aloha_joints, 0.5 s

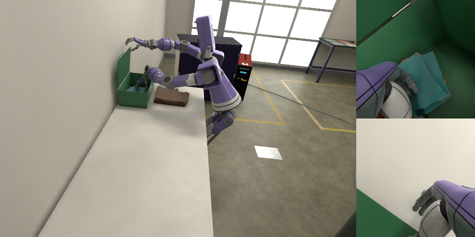R joints 127 33 -98 61 54 2 44, 796 -116 409, 73 39 -56, 49 27 83, 50, tips 15 15 124, 21 79 125, 4 79 125, -12 80 122. L joints 92 -2 -61 52 30 -79 55, 646 -33 57, -17 -3 -98, -97 -15 18, 49, tips 15 -15 124, 21 -78 126, 4 -80 125, -13 -79 122. Torso joints 417. Base. Camera 24 1763 991, 12 -83 -54, -98 -20 9
[1.605, -0.027, -1.061, 0.904, 0.529, -1.381, 0.953, 0.51, 0.015, -0.015, 0.124, 0.021, -0.078, 0.126, 0.004, -0.080, 0.125, -0.013, -0.079, 0.122, 2.212, 0.582, -1.713, 1.064, 0.946, 0.037, 0.767, 0.52, 0.015, 0.015, 0.124, 0.021, 0.079, 0.125, 0.004, 0.079, 0.125, -0.012, 0.080, 0.122, 0.417, 0.000, 0.000, 0.000]

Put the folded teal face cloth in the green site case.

[1.612, -0.027, -1.056, 0.905, 0.532, -1.389, 0.949, 0.64, 0.015, -0.011, 0.124, 0.020, -0.088, 0.124, 0.004, -0.088, 0.125, -0.012, -0.083, 0.121, 2.212, 0.582, -1.714, 1.063, 0.946, 0.038, 0.767, 0.52, 0.015, 0.015, 0.125, 0.021, 0.079, 0.126, 0.004, 0.079, 0.126, -0.012, 0.080, 0.122, 0.417, 0.000, 0.000, 0.000]
